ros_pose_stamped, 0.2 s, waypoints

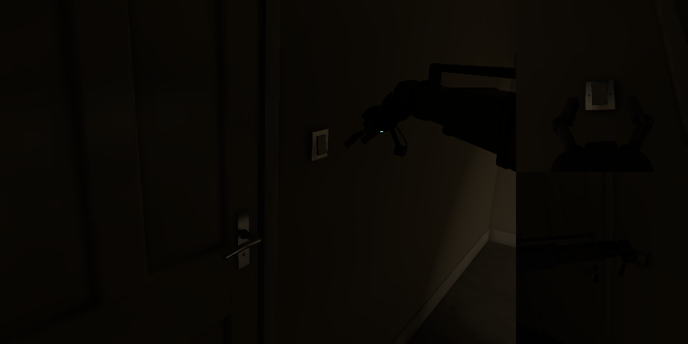R 716 -625 1217, 72 -8 -69, 12 99 0, 65. Camera 194 389 1444, 62 -74 -27, -76 -65 0
pose: {position: {x: 0.7165, y: -0.6251, z: 1.2167}, orientation: {x: 0.055, y: 0.917, z: -0.023, w: 0.393}}
gripper: {position: 0.0648}

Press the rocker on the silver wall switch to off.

pose: {position: {x: 0.7000, y: -0.6167, z: 1.2166}, orientation: {x: 0.056, y: 0.918, z: -0.022, w: 0.392}}
gripper: {position: 0.0697}
